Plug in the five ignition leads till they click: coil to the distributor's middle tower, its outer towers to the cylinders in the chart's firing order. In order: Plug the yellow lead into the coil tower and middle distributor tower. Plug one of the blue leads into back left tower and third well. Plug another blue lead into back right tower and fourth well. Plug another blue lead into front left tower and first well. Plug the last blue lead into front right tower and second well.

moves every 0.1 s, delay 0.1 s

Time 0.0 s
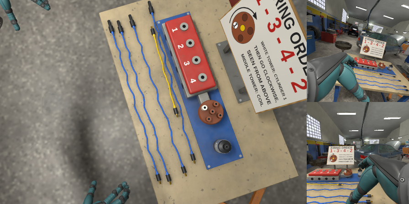C581 R468705214530569566591459501096t515488623i521606624m504606625r487607622e377722119 L405686349547566442419507442096t515512623i521394624m504394625r487393622e329741372

hold
Lm500502500
Li498500500m500519499r500511501
Li496500500m500544485r500542494
Li495500500m501555462r502563467
Lm502541456r503551448
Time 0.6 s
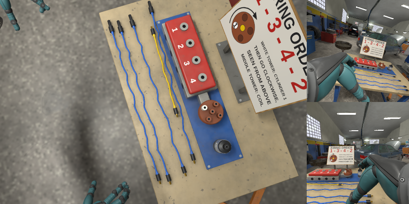C581 R468705214530569566591459501096t515488623i521606624m504606625r487607622e377722119 L405686348547566442419507442080t515512623i517394624m504439609r488437613e329741372

Li498500500m502517469r503523456
hold
Lm500501494r500500492
Lm500500496
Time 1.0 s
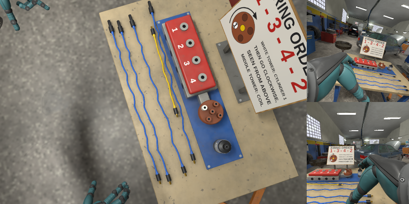C581 R468705214530569566591459501096t515488623i521606624m504606625r487607622e377722119 L405686349547566442419507442072t515512623i515395624m506456578r490460569e329741372

Rm500498500 Lm500500497
Ri498500500m500481499r500489501
Ri496500500m500456485r500458494
Ri495500500m502445462r502437467
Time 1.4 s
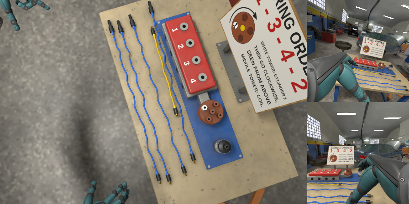C581 R468705214530569566591459501092t515488623i519605624m504584623r487590622e377722119 L405686349547566442419507442072t515512623i515395624m506456575r490460567e329741372

Rm502459456r503449447
Ri498500500m502482469r502478457
Rr501496479
Rm500499494r500499493
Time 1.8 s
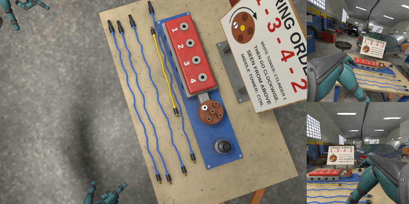C581 R468705213530569566591459501072t515488623i516605624m506543579r490540571e377722119 L405686349547566442419507442072t515512623i515395624m506456575r490460567e329741372

Rm500500496r500500495
B505500497
B516500490
Rm500500499 B531500481
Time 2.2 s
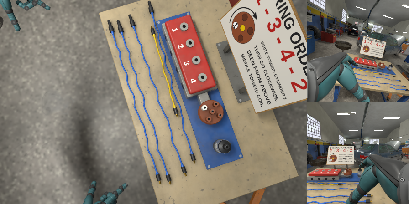C581 R469705212531569565591459500072t515488623i515605624m506543575r490540566e378722119 L407686348546566441418507443072t515512623i515395624m506456575r490460567e332741372

B545501472
B555502466
B559503464
B557504465
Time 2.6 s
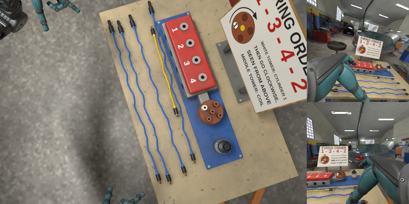C581 R489705205538569562590458491072t515488623i515605624m506543574r490540566e386723121 L442686346540566437412507452072t515512623i515395624m506456575r490460567e364741377

B550505469
B538505476
B521503485
hold
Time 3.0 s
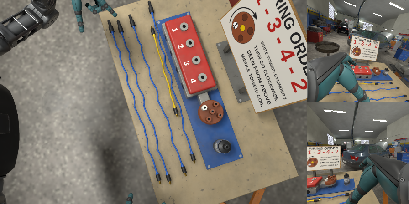C581 R500704201542569559590458485072t515488623i515605624m506543574r490540566e393722123 L461686345536566434410507458072t515512623i515394624m506456575r490460567e390741381

hold
hold
hold
hold
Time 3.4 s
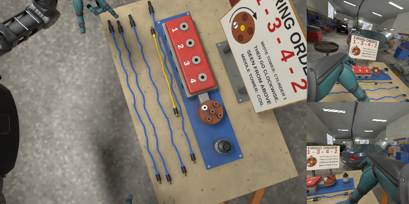C581 R498705200542569559590459485072t515488623i515605624m506543574r490540566e392722123 L460686344536566434410507457072t515512623i515394624m506456575r490460567e389741380

hold
hold
R504504511496500501500t500508502i500493502 L505506503504500502500t500492502i500507502e492493509
R508508520492499502500t500512501i500489501 L511512505508501503500t500488501i500511501e485487517
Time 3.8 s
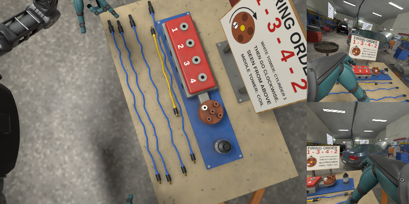C581 R498706202541570558590459486070t515489623i515604624m506543574r490540566e394720122 L461687345535568436410507458070t515511623i515396624m506456575r490460567e388740382

R509509520490500502500t500511501i500488501e522474499 L512515506510501504500t500489501i500512501e487487515
R509510517491500502500t500511500i500488500e525503508 L511514506509500504500t500489500i500512500
R508509519492500501500t500511500i500488500 L510513506509500503500t500489500i500512500
R508510522491499502500t500511500i500488500 L511513506509501503500t500489500i500512500
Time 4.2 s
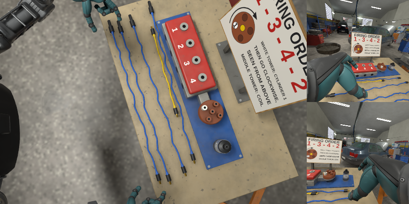C581 R503710211539579547591460492042t515507625i516585625m506543574r490540566e404717125 L466694348530579447409507460042t515493625i516415625m506456575r490460567e385735386

R511513528488499503500t500511500i500488500 L515518507512501504500t500489500i500512500
R515516535485499503500t500510500i500488500 L519523509515501506500t500490500i500512500
R516518540483499503500t500510500i500488500 L521526510517501507500t500490500i500511500
R515518540482499504500t500509500i500490500 L521526511517501507500t500491500i500505500
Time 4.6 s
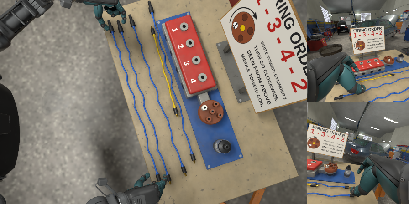C581 R508717223535588531593463501025t515518625i516572626m506543574r490540566e423725139 L472703352522590462407507463025t515482625i516428626m506456575r490460567e385730389

R515518539482500504500t500509500i500495500 L521527510517501506500t500501500
R515518538483500503500t500502499i500495499 L521527509517501506500t501491498i501512497m500500498r500499498
R515519539483499503500t501515496i502483495m500500498r500501498 L521527509517501506500t500496500i499502500m500500499r500499499
R516519539483499503500t500504499i500496499m500501500r500501500 L521527509517501506500t501489498i501509498m500500499r500500499
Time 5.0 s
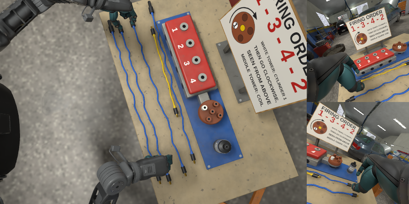C581 R514725238530595508595469511011t515526624i516562624m506543574r490540566e439726158 L481715357512598486406507466013t516475624i516436624m506456573r490460565e389727389

R516519539483499504500t501515496i501489496m500500498r500500498 L521527509517501506500t499500500i499495501m500500501r500500501
R515520539483499504500t499497502i498509503m500500501r500500501e526483543 L522527509518501506500
R515520540483499503500t500503500i500498500m500500499r500499500e525472541 L521528510518501507500
R516519539483499503500t499493503i498509503m500500502r500500502e522468543 L521528509517501507500t500502501
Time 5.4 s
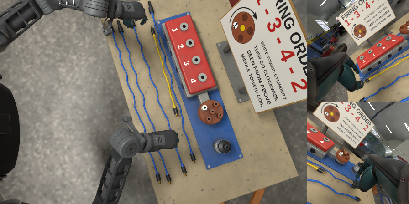C581 R521734256524595480596479519003t515533623i516559624m506544573r490540565e450719176 L491728363500599514405505469015t515474624i515432625m506456574r490460566e396725386

R515519539484499503500i499505501r500500501e518469547 L521528509517501506500
R515520539484499503500e514469553 L521528510517501506500
R513522538483499504500t500498500e509470559 L520530510517501506500
R512524537483499504500e502472562 L520531509517501506500
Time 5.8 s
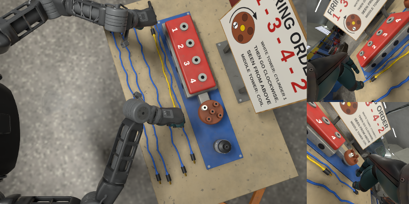C581 R526742269520589460597489523010t515529625i515564625m506544575r490540566e456706199 L498738367492593535404503471016t515475625i515432625m506456574r490460566e402726382

R509528534485499503500e496484563 L516534509517501506500
R505530530487499502500 L512537508516501506500
R499530523490499502500 L506536506514501505500
R496527516492499502500 L501532504511501504500
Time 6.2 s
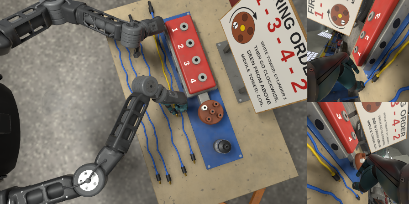C581 R529753281517580443597497525011t515528624i515564625m506544575r490540566e453703223 L503753372484582555404500473016t515475625i515432625m506456574r490460566e407729377

R497522510495499501500 L500524503507501502500
R497514507497499501500 L500516502504501501500
R498507504 L500507501502500501500
hold
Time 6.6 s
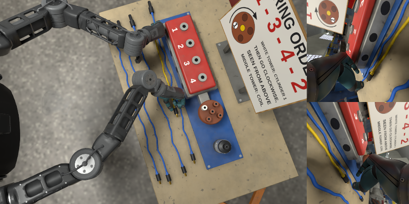C581 R528759284516577438596500526011t515528624i515564625m506544575r490540566e449706230 L503760373483577562404499473016t515475625i515432625m506456574r490460566e406731376

R501501500500500500500 L500500500500500500500
hold
hold
hold
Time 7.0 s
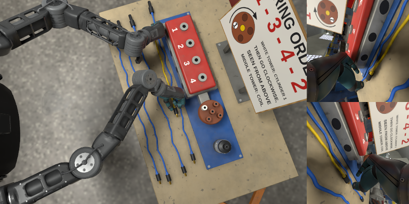C581 R528759284516577438596500526011t515528624i515564625m506544575r490540566e449706231 L503760373483577562404500473016t515475625i515432625m506456574r490460566e406731376

hold
R499505499500500499500 L499504499500501499500
R499511499 L498509498
R499516499500499499500 L497514498501502499500
R499516500500499499500 L498515498
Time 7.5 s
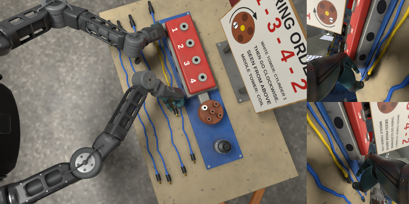C581 R528763284518577438596499527011t515528624i515564625m506544575r490540566e449708230 L502763372485577562403501475016t515475625i515432625m506456574r490460566e405732377

R499515499 L498514499
R498513500 L499513499
R497509499 L498509499
R495506499 L496506499
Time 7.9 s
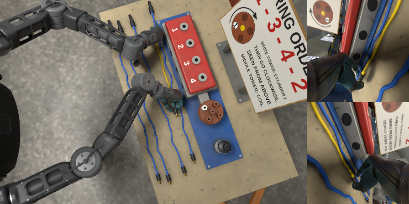C581 R527769284518577438596499527011t515528624i515564625m506544575r490540566e449711230 L502768372485576563403501476016t515475625i515432625m506456574r490460566e404734376

R495505498 L496505499
R496506499 L497506499
R498506499 L498506499
R499505500 L499505500
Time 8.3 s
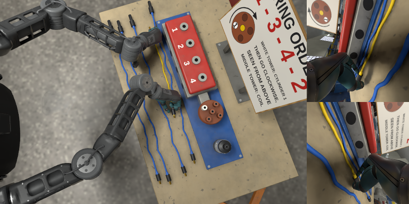C581 R525771283518577438596499527011t515528624i515565625m506544575r490540566e449712229 L500771372485576563403501476016t515475625i515432625m506456574r490460566e403735377

R499503500 L500503500
R499503500 L500502500
Ri500501500
Lt501499500
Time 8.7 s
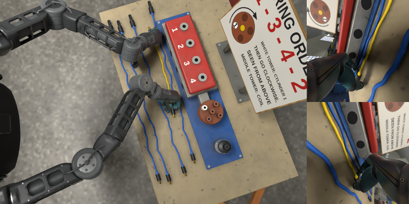C581 R525771283518577438596499527011t514528624i515565625m506544575r490540566e449712229 L500771372485576563403501476017t514476625i515432625m506456574r490460566e402735376

Rt502500500
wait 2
R499500500t503500500 L499500500t502498499
R499499500 L499499500
R500498500i500501500
L500499501t502500500
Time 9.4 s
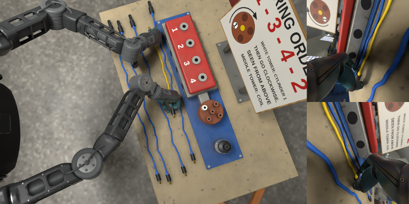C581 R525771283518577438596499527011t515529624i515565625m506544575r490540566e449712229 L500771372485576563403501476015t515474624i515432625m506456574r490460566e402735376

Lt500501500
R500500500t499500500
hold
Rt498504500i500496500 Lt499497501i500504500
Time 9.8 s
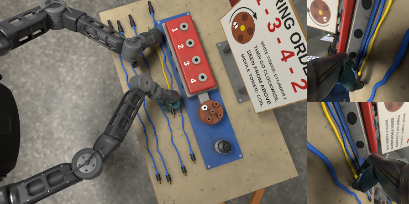C581 R525771283518577438596499527011t516528624i515565625m506544575r490540566e449712229 L500771372485576563403501476015t516474624i515432625m506456574r490460566e402735377

Rt499504500
Rt499504500i500495500 Lt500496500i500504500
Rt500504500i500495500 Lt500495500i500505500
Rt501504499i501495499m500500499 Lt500495500
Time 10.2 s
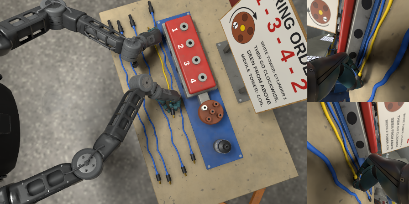C581 R525771283518577438596499527006t515532624i515562626m506543575r490540566e449712229 L500771372485576563403501476009t515470624i515436625m506456574r490460566e402735377

Rt502515495i503485494m500500497r500500498 Li501505500
Rt503524490i504476489r500500497 Lt500499500i500501500
Rt503527489i504475488m500500497 Lt501490497i502511497m500500499r500500498
Ri500475488m500500497r500500497 Lt502479492i503521492m500500497r500500497
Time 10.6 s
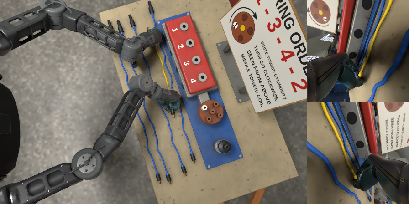C581 R526770283519576438596498527002t514534624i524558625m506544572r490540564e449711229 L500771372485576563403501476006t515469625i516438626m506456574r490460566e402735377

Rt508525490m500500497r500500497 Lt503472488i505527487
Rt512525490i499476489m500500497 Lt503474489i505526488m500500497r500500497
Rt513526489m500500497r500501497 Lt503473489i505527488m500500497r500500497
Lt504473489m500500497
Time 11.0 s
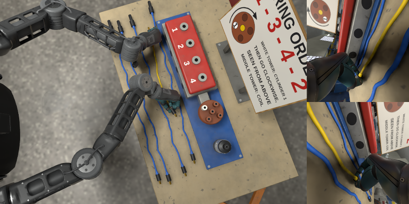C581 R525771283518577438596499527003t511534624i517559625m506544568r490540561e449712229 L500771372485576563403501476003t515466624i516440625m506456571r490459562e402735377

Ri505476489m500500497r500501497 Lm500500497r500500497
hold
Rt505527489m500500497r500501498 Lm500500497r500499497
hold
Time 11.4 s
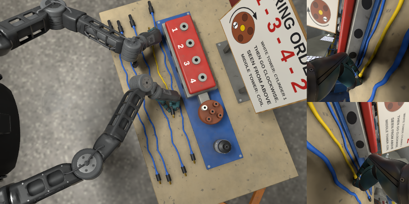C581 R525771283518577438596499527003t517534624i516560625m506544565r490542557e449711229 L500771372485576563403501476003t514466624i516440625m507456568r490459559e402735377

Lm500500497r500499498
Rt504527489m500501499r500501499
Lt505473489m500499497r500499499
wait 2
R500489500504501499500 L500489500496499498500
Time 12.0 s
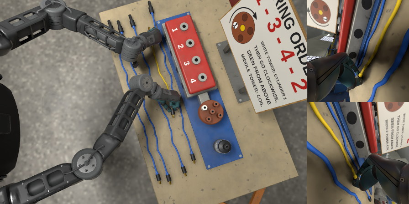C581 R525771283518577438596499527004t517534624i516560625m506545563r490543556e449711229 L500771372485576563403501476004t514466624i516440625m507455563r490458556e402735377

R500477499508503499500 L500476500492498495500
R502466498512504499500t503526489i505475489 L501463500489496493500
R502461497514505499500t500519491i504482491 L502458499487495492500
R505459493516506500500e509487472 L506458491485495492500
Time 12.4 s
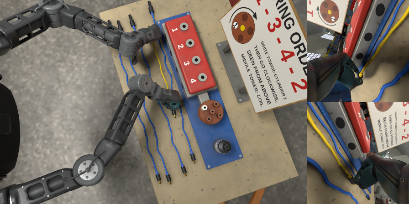C581 R525761283517584448597494523000t519543622i517551622m506545563r490543556e453705220 L500760371489584552404505471004t515466624i516440625m507455562r490457556e401732379

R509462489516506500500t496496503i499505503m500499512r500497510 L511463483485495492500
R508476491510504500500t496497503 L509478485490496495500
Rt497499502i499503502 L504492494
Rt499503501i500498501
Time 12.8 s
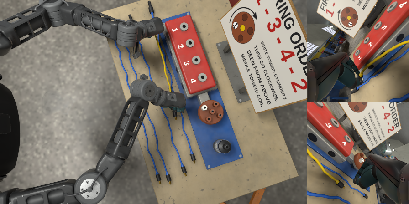C581 R528748280514592463598491515000t516540624i516556625m506543573r490540565e455702213 L504748365495593537407509465004t515466624i516440625m507455562r490457556e405731377

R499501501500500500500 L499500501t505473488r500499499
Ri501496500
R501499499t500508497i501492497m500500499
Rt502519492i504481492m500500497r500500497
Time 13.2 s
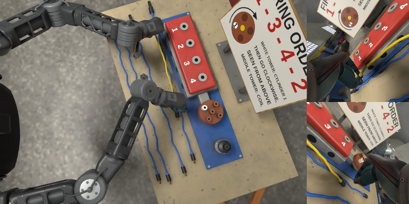C581 R528748281514592463598491515000t515542625i516554626m506544574r490540566e455702213 L504748365495593537407509465004t516466624i516440625m507455562r490457556e405731377

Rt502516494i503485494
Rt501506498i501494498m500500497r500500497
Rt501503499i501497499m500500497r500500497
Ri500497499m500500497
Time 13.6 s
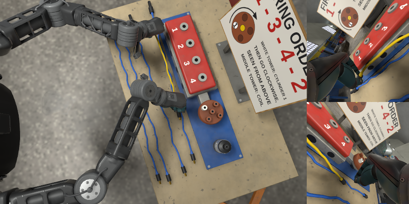C581 R528748281514592463598491515000t515543624i517553626m506544571r490540562e455702213 L504748366495593537407509465003t516466624i516440625m507455562r490456556e405731377

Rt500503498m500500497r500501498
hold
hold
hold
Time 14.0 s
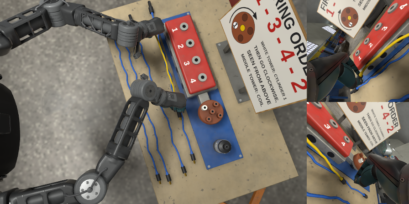C581 R528748281514592463598491515000t515542624i517554626m506544568r490541560e455702213 L504748366495593537407509465003t516466624i516440625m507455562r490456556e405731377

hold
R502509501501498500500i500497499
R504518502502496500500t500498500i500502500m500500502r500500502
R504522501502495500500t500489500i499510500m500500505r500499504
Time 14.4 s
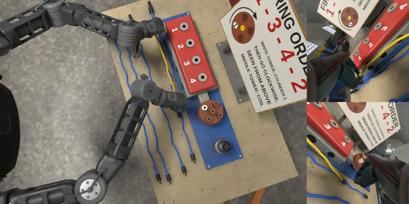C581 R528751281515592464598491517000t515542624i517554626m506544568r490541560e455704212 L504748366495593537407509465003t516466624i516440625m507455562r490456556e405731377

R504520502503495500500t500483500i499515500m500500506r500499505
R504519502503496500500i498514500m500499504r500499504
R504516502502496499500i499508500m500500502
R503512501
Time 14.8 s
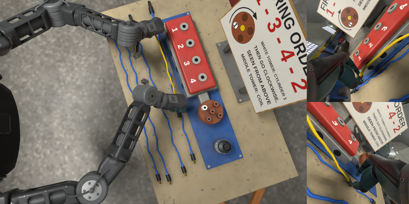C581 R530759282517593468597490523015t515526624i515568626m506543574r490540565e455708211 L504748366495593537407509465003t516466624i516440625m507455562r490456556e405731377

R502508501501498500500
hold
hold
hold
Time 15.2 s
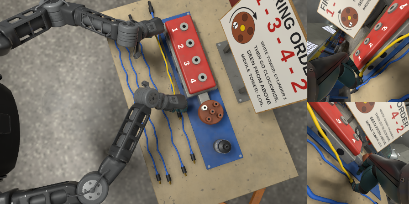C581 R531762283518594470596489525017t515524624i515570626m507544574r490540566e455709211 L504748366495593537407509465003t516466624i516440625m507455562r490456556e405731377

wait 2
R501506497500501500500
R502512496501502501500t500501501
R503514495 Lt505474489
R502512496
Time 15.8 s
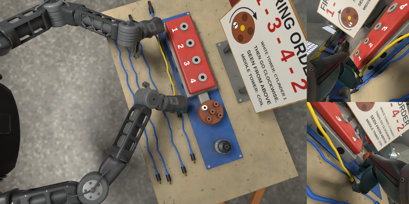C581 R531765281517594470597490523017t515525624i515570626m507544574r490540566e455710211 L504748366495593537407509465004t516466624i516440625m507455562r490456556e405731377

R502510497
R502508498
R501506498
hold
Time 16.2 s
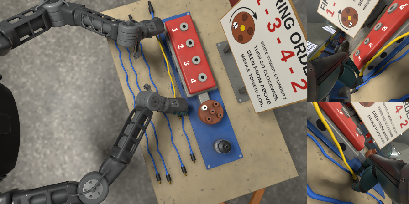C581 R532769280517594470597490523017t515525625i515570626m507544574r490540566e454712210 L504748366495593537407509465004t518466624i516440625m507455562r490456556e405731377

R500502499
hold
hold
hold
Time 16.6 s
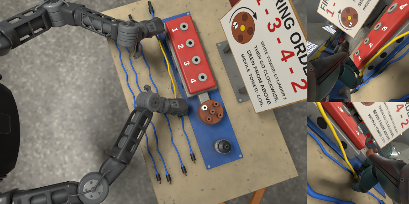C581 R532770280517594470597490523016t515525625i515570626m507544574r490540566e454712210 L504748366495593537407509465004t518466624i516440625m507455562r490456556e405731377

hold
hold
hold
Rt500506500i500496500
